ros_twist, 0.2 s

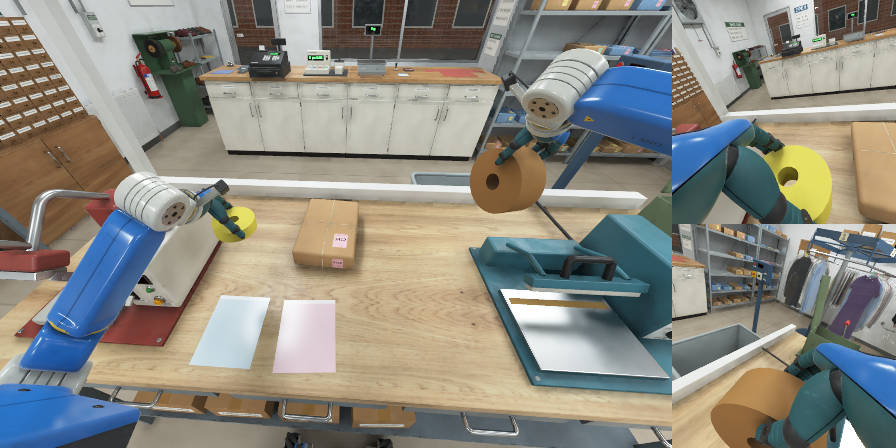R 666 -378 387, 41 11 -90, 25 -97 0, 54, tips 16 12 125, 21 80 125, 5 81 125. L 568 276 257, 27 -36 -89, -82 -58 -2, 94, tips 16 9 124, 21 -102 125, 4 -98 126. Base. Head 3 42. Camera 140 3 645, 74 4 -67, 5 -100 0

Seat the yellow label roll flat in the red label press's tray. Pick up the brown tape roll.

right_twist: {linear: {x: 0.000, y: 0.002, z: 0.000}, angular: {x: 0.00, y: 0.00, z: 0.00}}
right_gripper: {position: 0.039}
right_thumb: {thumb_x: 0.000, thumb_y: 0.000, thumb_z: 0.000}
right_index: {index_x: 0.000, index_y: 0.000, index_z: 0.000}
right_middle: {middle_x: 0.000, middle_y: 0.000, middle_z: 0.000}
left_twist: {linear: {x: 0.061, y: 0.222, z: 0.045}, angular: {x: 0.01, y: -0.01, z: 0.13}}
left_gripper: {position: 0.079}
left_thumb: {thumb_x: 0.000, thumb_y: 0.000, thumb_z: 0.000}
left_index: {index_x: 0.000, index_y: 0.000, index_z: 0.000}
left_middle: {middle_x: 0.000, middle_y: 0.000, middle_z: 0.000}
cmd_vel: {linear: {x: 0.000, y: 0.000}, angular: {z: 0.00}}
head: {pan: 0.00, tilt: 0.00}
